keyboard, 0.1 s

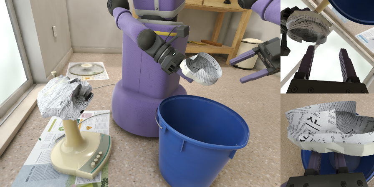R 166 148 434, 78 47 -41, -55 23 -80, 20. L 256 99 364, -81 57 14, 27 58 -77, 44. Camera 534, 3 45 89, 100 -7 0

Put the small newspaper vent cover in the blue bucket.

R> x20 L> a9 f5 w1
